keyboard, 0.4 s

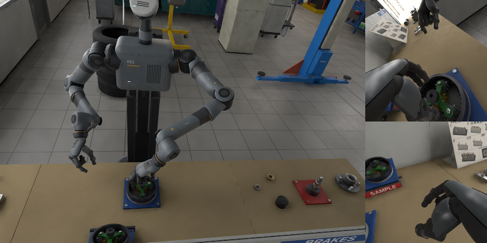R -321 921 770, 57 77 -28, -54 9 -84, 23, tips 17 19 124, 26 73 125, 6 44 75, -13 41 67. L -65 935 728, -1 100 -1, 95 1 31, 59, tips 17 -9 124, 27 -84 124, 6 -85 124, -13 -40 67. Base. Camera 1034, 8 62 78, 99 -13 0

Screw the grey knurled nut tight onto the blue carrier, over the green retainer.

L> d7 r19 w6 k2 q11 j4
